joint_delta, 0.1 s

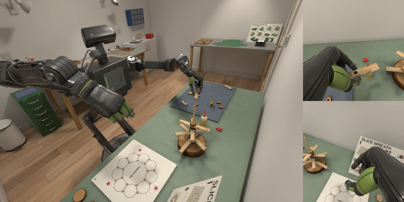R joints -20 130 29 87 139 -52 21, 521 -298 378, 1 43 -90, 100 -1 1, 18, tips 15 23 124, 15 70 125, 6 43 75, -10 40 66, -21 39 60. L joints 70 47 -51 104 52 -81 76, 582 205 212, 19 -39 -90, -93 -38 -3, 7, tips 16 -30 125, 15 -61 126, 7 -44 68, -10 -42 60, -22 -41 54. Torso joints 320. Base. Camera 841 -543 671, -53 64 -55, 80 59 -9

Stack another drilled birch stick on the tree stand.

R500499500500500500500499t500500500i500500500m500500500r500500500l500500500 L567420486404553513398493t501495499i501505499m500500500r500500500l500500500 B500500500
